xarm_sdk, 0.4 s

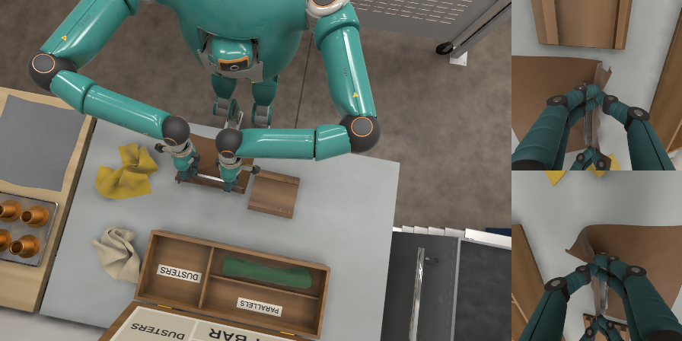R 475 -68 910, 28 1 -96, -96 2 -28, 0, tips 0 -6 146, 12 4 147, -12 4 147. L 482 67 909, 30 0 -95, 95 -3 30, 0, tips 0 6 145, 12 -4 146, -12 -5 146. Base. Camera 578 163 1804, -16 -3 -99, -20 98 0
right.set_servo_cartesian([475.0, -67.9, 910.0, -163.5, 0.7, -91.2])
right.set_gripper_position(0)
right.move_thumb(0.0, -6.2, 146.0)
right.move_index(11.5, 3.8, 146.5)
right.move_middle(-11.5, 4.2, 147.1)
left.set_servo_cartesian([481.5, 67.1, 909.5, 162.6, -0.3, 88.4])
left.set_gripper_position(0)
left.move_thumb(0.0, 5.7, 145.1)
left.move_index(11.5, -3.9, 146.3)
left.move_middle(-11.5, -4.7, 146.2)
base.move(0.0, 0.0, 0.0)

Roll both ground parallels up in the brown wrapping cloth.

right.set_servo_cartesian([464.6, -68.7, 902.4, -160.9, 0.4, -91.0])
right.set_gripper_position(3)
right.move_thumb(0.0, 21.2, 128.6)
right.move_index(11.5, -17.1, 135.2)
right.move_middle(-11.5, -17.4, 134.6)
left.set_servo_cartesian([472.2, 67.6, 902.1, 160.3, -0.2, 88.6])
left.set_gripper_position(1)
left.move_thumb(0.0, -19.2, 129.6)
left.move_index(11.5, 15.5, 135.8)
left.move_middle(-11.5, 14.8, 135.6)
base.move(0.1, 0.1, 0.0)
